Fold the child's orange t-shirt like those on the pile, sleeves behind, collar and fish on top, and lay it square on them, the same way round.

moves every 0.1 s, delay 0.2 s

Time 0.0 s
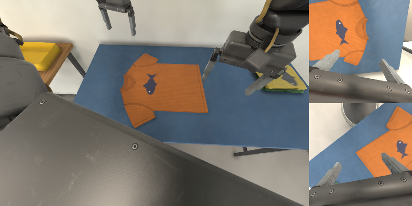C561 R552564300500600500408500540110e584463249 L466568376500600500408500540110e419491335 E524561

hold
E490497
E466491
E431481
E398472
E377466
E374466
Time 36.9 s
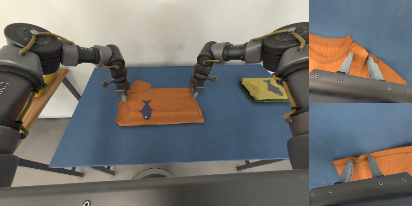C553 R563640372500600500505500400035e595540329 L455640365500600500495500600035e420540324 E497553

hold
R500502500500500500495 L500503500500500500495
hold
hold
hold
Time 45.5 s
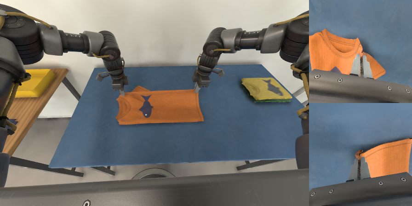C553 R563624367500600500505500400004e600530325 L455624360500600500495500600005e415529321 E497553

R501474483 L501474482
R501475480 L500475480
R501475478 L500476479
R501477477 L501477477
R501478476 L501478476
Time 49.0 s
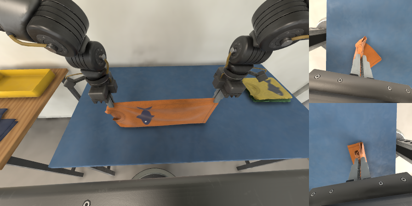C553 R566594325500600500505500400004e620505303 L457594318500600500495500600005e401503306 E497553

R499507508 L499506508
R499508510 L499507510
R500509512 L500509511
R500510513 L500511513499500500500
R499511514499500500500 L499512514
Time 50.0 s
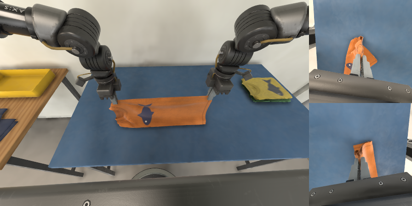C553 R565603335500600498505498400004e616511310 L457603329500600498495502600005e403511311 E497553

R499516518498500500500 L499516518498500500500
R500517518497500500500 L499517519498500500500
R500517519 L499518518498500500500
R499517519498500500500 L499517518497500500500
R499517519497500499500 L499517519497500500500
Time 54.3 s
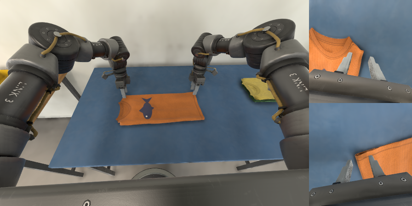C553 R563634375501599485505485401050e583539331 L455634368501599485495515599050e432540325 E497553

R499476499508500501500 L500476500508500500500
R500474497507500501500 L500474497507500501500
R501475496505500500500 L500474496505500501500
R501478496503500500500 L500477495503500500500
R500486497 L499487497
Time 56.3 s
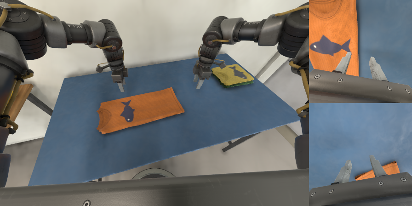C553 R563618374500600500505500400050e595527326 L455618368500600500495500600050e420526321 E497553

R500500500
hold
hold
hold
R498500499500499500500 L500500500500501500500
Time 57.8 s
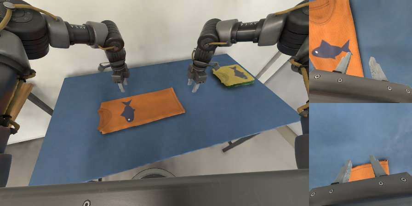C553 R554618366500600500528500404050e595525326 L457619367500600499511501599050e422526322 E497553

R475501480500483500500 L506502500501513500500
R473501479499482500500 L507503500500514500500
R472501478500480500500e483494503 L507503500500514500500
R471502478500480500500e481494503 L508503500500515500500
R470502477500479500503e480495503 L508502499500515500503
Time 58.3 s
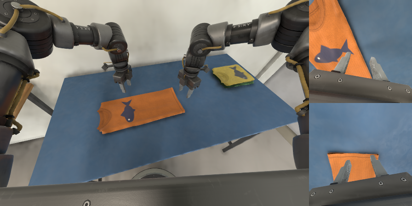C553 R542618356500600500555500416053e590524327 L461620368500600500534500594053e425526322 E497553

R469502478499479500500e478499504 L508502499500516499500
R470502478500479500500e477498503 L508503500500516499500
R469503478500479500500e475498503 L508503500500516500500
R469503479500479500500e474499503 L508503500500515500500
R469503480499479501500e473499502 L508502500500515500500e505505502
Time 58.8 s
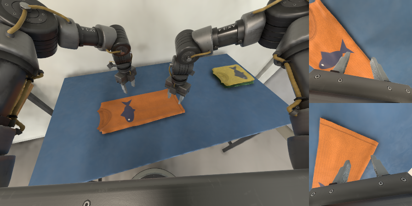C553 R527620345501600501581500442056e580522328 L465622368501600500558500582056e429525322 E497553

R469504481499479500500 L508503500500515500500e504508502
R469504483500479500500 L508504500500515500500e505507502
R469504483500480500503 L507503500500515500503
R471504484500481501500 L507503500500514500500
R473504485500482500500 L507502500500513500500
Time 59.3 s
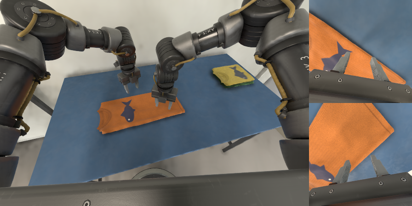C553 R511622335500600500597500475056e565521329 L469623368500600500577500564056e432528323 E497553

R474503487500483500500 L507502500500513500500
R475503488500483500500 L506502499500512500500e503505501
R476503490500485501500 L505502499500511500500e502506501
R479504491500487500500 L505502500500510500500
R481503493500488500500 L505501501500509500500
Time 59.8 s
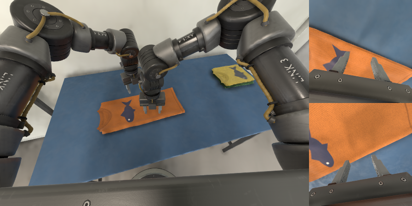C553 R498624328500600500600500506059e551522328 L472624367500600499590500544059e436528323 E497553

R483503493500489500500 L505501500500508500500
R486502495500491501500 L503501499500506500500
R489502496500493500500 L503501499500505500500
R493501498500495500500 L502501500500504500500
R496501498500497500500
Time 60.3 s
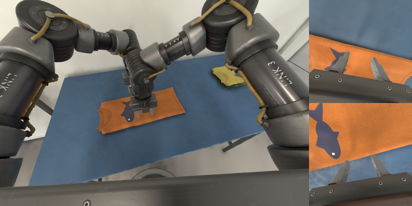C553 R489625325500600500597500525059e542523326 L474625368500600500595500532059e438529324 E497553

R498500499
hold
hold
hold
R500503501 L500503498
R500507502 L501507497
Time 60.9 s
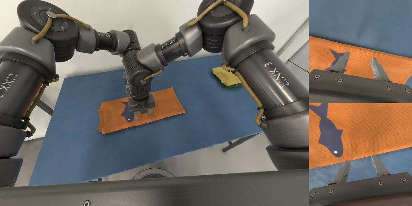C553 R487625324500600500596500528059e540523326 L474625368500600500596500529059e438529324 E497553

R500512501 L501512498
R500515500 L500515500
R500517500 L500517500
R500517500 L500516500
R500515500 L501515499e498514502
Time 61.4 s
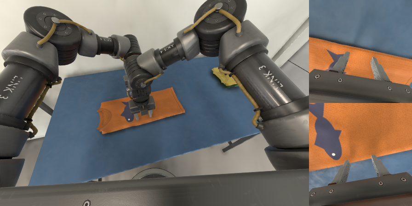C553 R487630324500600500596500528059e539527327 L474630367500600499596500529059e438532324 E497553

R500514500 L500514500e497515502
R500512500 L500512500e497514502
R500509500 L500509500e501507501
R500506500 L500507500e500506501
R500505499 L500505500e501503500
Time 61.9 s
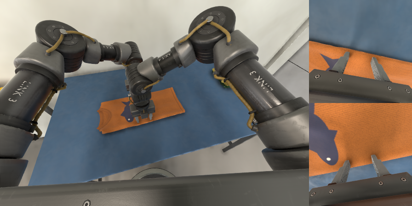C553 R487637324500600500596500528059e538533327 L475637367500600500596500529059e438539325 E497553

R500503500e498500499 L500503500e498503501
R500503500 L500503500e501500500
Le501500500
hold
hold
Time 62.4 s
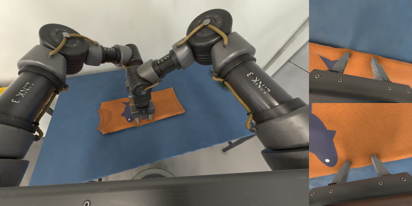C553 R487639325500600500596500528059e537534328 L475639367500600500596500529059e438540326 E497553

L500502500
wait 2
R500501500500500500495 L500502500500500500495
R500502500 L500503500
L500503500500500500495
hold
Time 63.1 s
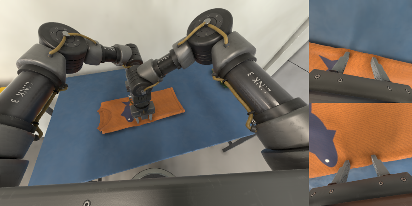C553 R487639325500600500596500528057e537533328 L474639367500600500596500529056e438540325 E497553

R500502500500500500493 L500503500500501500493
hold
hold
hold
R500502500499500500494 L500503500500500500494
hold
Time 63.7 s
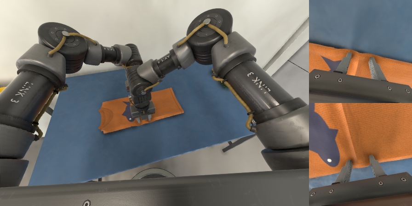C553 R487639325500600501596500528047e537533328 L475639367500600500596500528048e438540326 E497553

hold
hold
R500502500500500500494 L500503500499500500494
hold
hold
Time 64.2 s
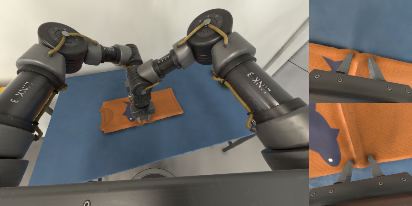C553 R487639325500600500596500528036e537533328 L475639367500600500596500528037e438540326 E497553

hold
R500502500500500500494 L500503500500500500493
hold
hold
hold
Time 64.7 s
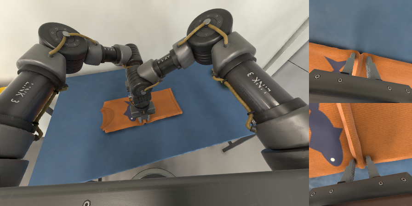C553 R487639325500600501596500528030e537533328 L475639367500600500596500528030e438540326 E497553

R500502501499500500493 L499503500500500500494
hold
L500503500
hold
R500502500500500499494 L500503500500500500494
hold
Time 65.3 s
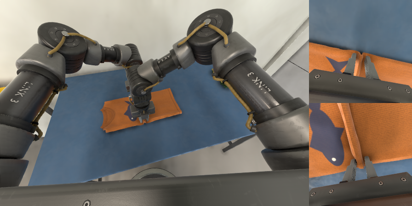C553 R487639325500600500596500528023e537534328 L474639367500600500596500529024e438540326 E497553

hold
hold
R501502500500500500493 L500503500499500500493
hold
hold
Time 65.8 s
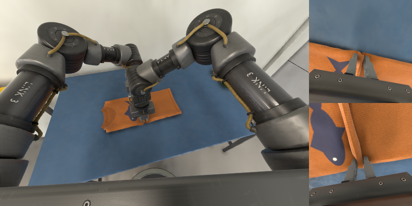C553 R487639325500600500596500528018e537533328 L475639367500600500596500529019e438540326 E497553

hold
R500502500500500500494 L500503500500500500494
R500502500500500500494 L500503500500500500494
hold
hold
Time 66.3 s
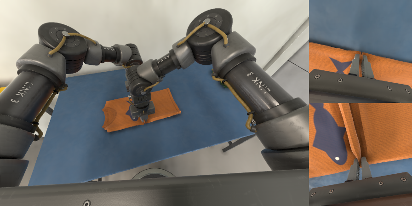C553 R487639325500600501596500528007e537533328 L474639367500600500596500529008e438540326 E497553

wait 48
R500501500 L500502500
R500499500 L500500500
R500496501 L500497500
R500493500 L501493500
R500489500 L501489500
R500487499 L500486499
R500484500 L500484500
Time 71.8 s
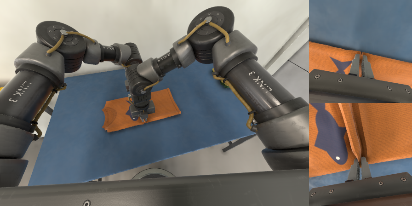C553 R487637324500600500596500528007e538532327 L475637367500600500596500529008e438539325 E497553

R500482500 L500482500
R500480500 L500481500
R500478500 L500478500
R501478500 L500477500
R500476500 L500476500
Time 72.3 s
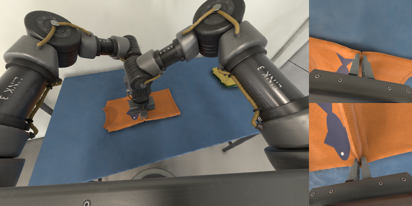C553 R487629324500600501596500528007e539526326 L475629367500600500596500529008e437533324 E497553

R500475499 L500475500
R500474499e504479494 L500474500
R500474499e504479494 L500473500
R500473500e504479493 L500473500
R500473500 L500473500
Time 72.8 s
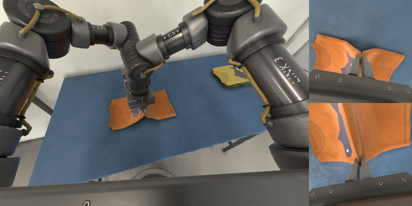C553 R487617324500600501596500528007e541517324 L475617367500600500596500529008e436525322 E497553

R500473500 L500473500
R500474499 L500473500
R500474500 L500474500
R500475500 L500475500
R500475500 L500475500
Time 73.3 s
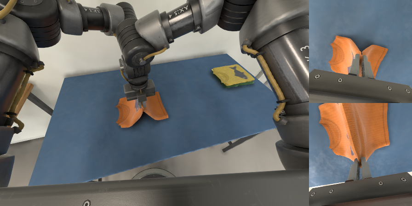C553 R487604324500600500596500528007e544508321 L475604367500600500596500529008e436517320 E497553

R500476500 L500477500
R500478500 L500478500
R500480499 L500479500
R501482499 L500481500
R501483500 L500483499
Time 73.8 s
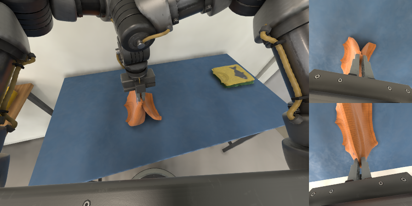C553 R487592324500600500596500528007e546500317 L475592367500600500596500529008e438510317 E497553

R500485500 L500485500
R499487500 L500488500
R500490500 L500490500
R500493500 L500493500
R500496500 L500496500
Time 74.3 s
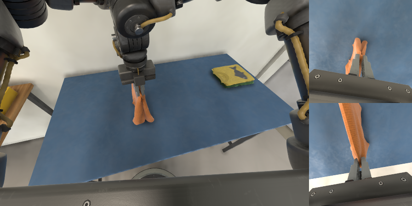C553 R487584324500600501596500528007e547496314 L475584367500600500596500529008e440505315 E497553

R500498500 L500498500
hold
hold
hold
hold
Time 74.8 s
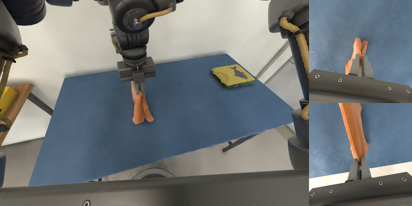C553 R487581324500600500596500528007e547495313 L475581367500600500596500529008e440504314 E497553

hold
R500496500e500494498 L500497500e501495499
R500490500e500487498 L500490500e501489499
R500481499e500480499 L500481499e501481499
R500475498e501476499 L500474499e501476499
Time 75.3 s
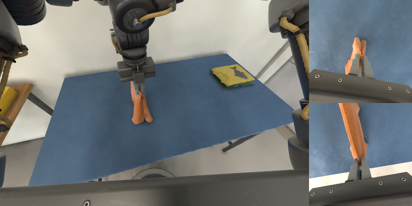C553 R487581324500600500596500528007e547494313 L474582367500600500596500529008e440504314 E497553

R500472499e501474498 L500471499e502475499
R500474500e501476499 L500474500e502477499
R500478500e500478500 L500478500e501478500
R500479500e500479501 L500479500e501478500
R500481500e500480501 L500480500e500479501
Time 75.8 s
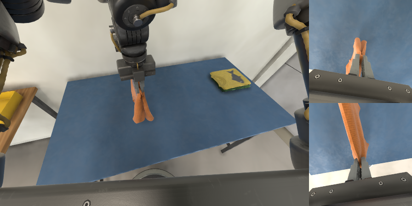C553 R487580324500600500596500528007e547493312 L474580367500600500596500529008e441503314 E497553

R500485500e500482503 L500485500e499482502
Le499491503
hold
L500501500
hold
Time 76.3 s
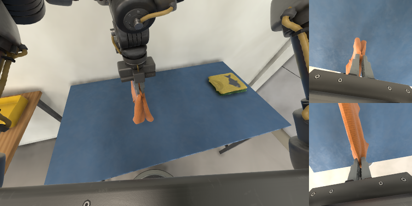C553 R487582325500600501596500528007e547494313 L474582367500600500596500529008e440504314 E497553

R500498499
hold
hold
hold
hold
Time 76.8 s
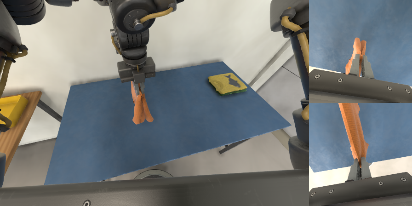C553 R487582324500600500596500528007e547494313 L475582367500600500596500529008e440504314 E497553

hold
hold
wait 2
R499500500 L498500500500500501500
R497501499500499501500 L496501499
R495501498499498501500 L493501497500499501500
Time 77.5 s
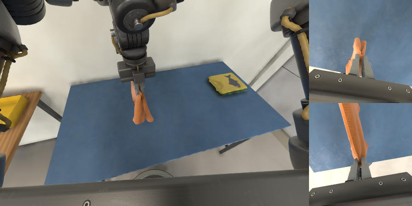C553 R487582324500600500596500528007e547494313 L475582367500600500596500529008e440504314 E497553

R493500496499498502500 L491500495499498502500
R491500494499498502500 L487499493499497502500
R489500492499498503500 L485500491499497503500
R488500491499497503500 L482500490499497503500e487492495
R485500490499496503500 L480500489499496504500e489489493
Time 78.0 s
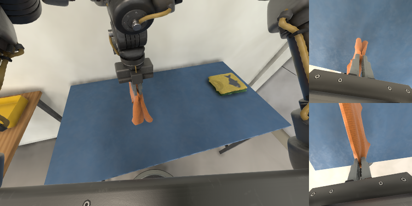C553 R485582323498600499595502531007e546495313 L471582366498600499595502531008e438503314 E497553

R484500489499495504500 L478499487499496504500e487489493
R483501489499495504500 L477500485498496504500
R482501488498495505500 L474500485498495504500
R480500488498495505500 L473501485498495505500
R480500488498495505500 L472500485498495505500
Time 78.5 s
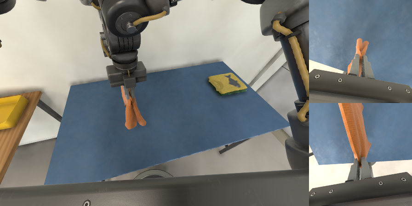C553 R477582318492600497592508537007e544496314 L461582360492600497593509537008e431499311 E497553

R480500487498495505500 L472500483497494505500e489489491
R479500486497495505500 L471500482497494505500e490488490
R478500486497494505500 L471500482497494506500
R478501486497494505500 L471500482497495506500
R478501486497494505500 L470501483497495505500
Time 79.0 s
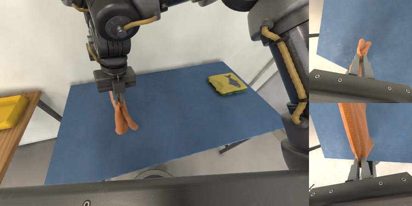C553 R467582312484598492588518544007e540499314 L447583352485598492588517545008e423495307 E497553

R478500487497495505500 L470500483497494505500
R478500487497495505500 L471500483497494505500
R479501487497495505500 L473500482497494505500
R481500488497495505500 L474500483497495504500e489494492
R481500489498495505500 L475500484497495504500e494490491
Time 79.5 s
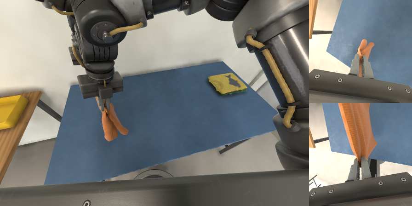C553 R456583305477596485581527552007e535503315 L432583343477596485581527552008e415494304 E497553

R482500490498495504500 L476500485497495504500e495492492
R484500490498495504500 L478500486497496504500
R485500490497496503500 L479500487498496504500
R486500492497497503500 L481500489498496503500
R488501493498497503500 L484500490498497502500
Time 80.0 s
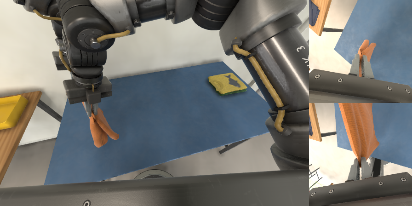C553 R447583299472594479574535557007e530506314 L420583335472594478574535557008e410491301 E497553

R490501494499497502500 L487500491498497502500
R492500495499498502500 L490500493498498502500
R495499497499498501500 L493500495499498502500
R497499498499499501500 L496500497
hold
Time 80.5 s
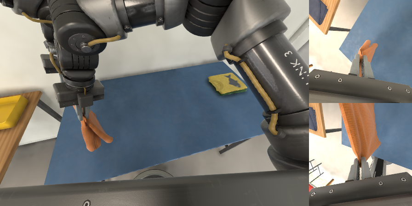C553 R441583296470592475570540559007e526509314 L412583330470592474570540559008e406491299 E497553

R499500499
L500499500
hold
hold
hold
